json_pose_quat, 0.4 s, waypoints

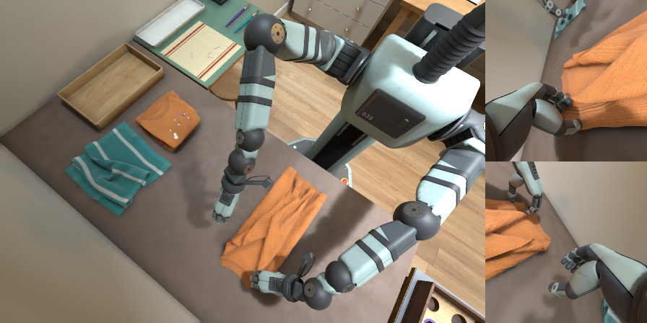R 602 -205 884, 2 1 -100, 98 21 2, 39, tips 13 14 104, 18 65 106, 3 65 105, -11 66 102. L 675 4 805, 1 -3 -100, -51 86 -3, 32, tips 13 -17 104, 17 -62 105, 4 -61 105, -11 -62 102. Base. Camera 702 -131 1616, -33 -18 -93, -61 79 7
{"right": {"position": [0.602, -0.205, 0.884], "rotation": [0.006, 0.628, 0.778, 0.009], "gripper": 0.039, "thumb": [0.013, 0.014, 0.104], "index": [0.018, 0.065, 0.106], "middle": [0.003, 0.065, 0.105], "ring": [-0.011, 0.066, 0.102]}, "left": {"position": [0.675, 0.004, 0.805], "rotation": [0.002, -0.264, 0.965, -0.015], "gripper": 0.032, "thumb": [0.013, -0.017, 0.104], "index": [0.017, -0.062, 0.105], "middle": [0.004, -0.061, 0.105], "ring": [-0.011, -0.062, 0.102]}, "base": [0.000, 0.000, 0.000]}

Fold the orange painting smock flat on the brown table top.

{"right": {"position": [0.627, -0.184, 0.875], "rotation": [0.008, 0.619, 0.785, 0.010], "index": [0.018, 0.064, 0.105], "middle": [0.003, 0.064, 0.105]}, "left": {"position": [0.675, 0.005, 0.816], "thumb": [0.013, -0.016, 0.104], "middle": [0.004, -0.062, 0.105]}}
